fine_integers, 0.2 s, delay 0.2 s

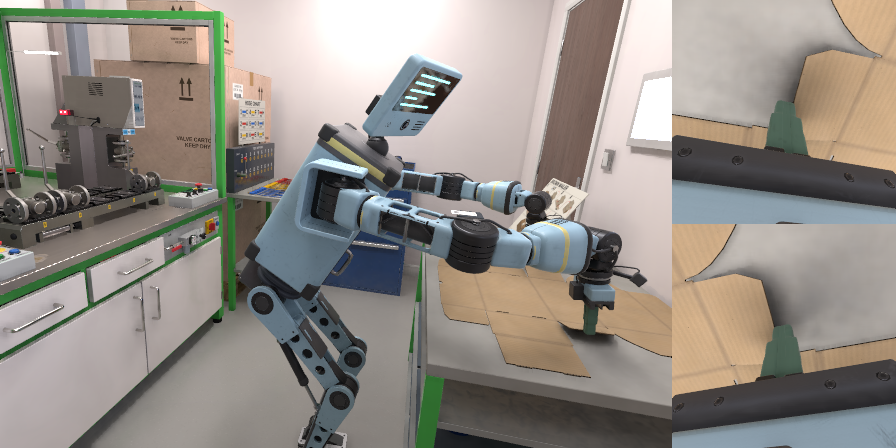R 694 -257 36, 13 -2 -99, -1 -100 1, 0. L 695 225 36, 14 0 -99, 0 -100 0, 0. Base. Camera 252 -1210 485, -18 95 -26, 98 21 6
69358,-25729,3595,31199,-100,2072,0,69496,22499,3577,-31295,-20,-2129,0,0,0,0

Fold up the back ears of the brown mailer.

69435,-23672,6470,31310,-61,2092,0,69424,20462,6522,-31411,23,-2174,22,1,3,0
